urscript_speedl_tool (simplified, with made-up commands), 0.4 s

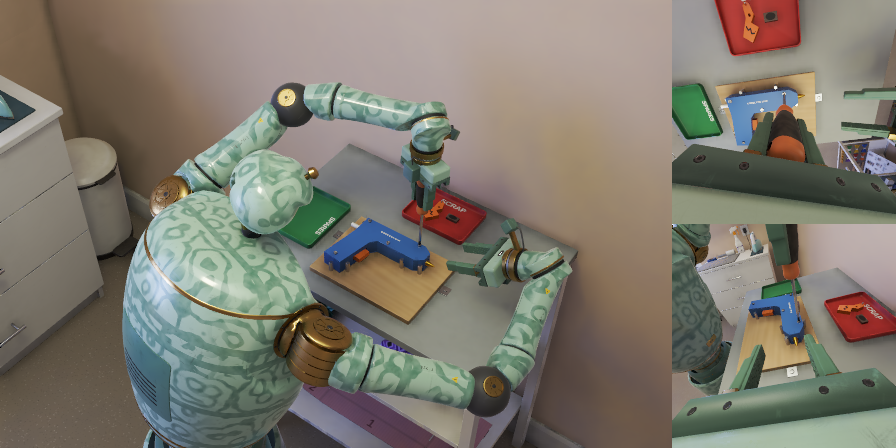R 260 1391 1311, -73 41 55, 60 1 80, 56. L 180 1316 1410, 0 100 -1, 53 0 -85, 30. Base. Camera 1514, 0 70 71, 100 0 0

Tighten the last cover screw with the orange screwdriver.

right: speedl(in_tool([0.000, 0.000, 0.000, 0.00, 0.00, 0.00]), a=5)
right: rq_move(126)
left: speedl(in_tool([0.000, 0.002, -0.025, 0.00, 0.00, -0.51]), a=5)
left: rq_move(255)
set_base([0.000, 0.000, 0.000])
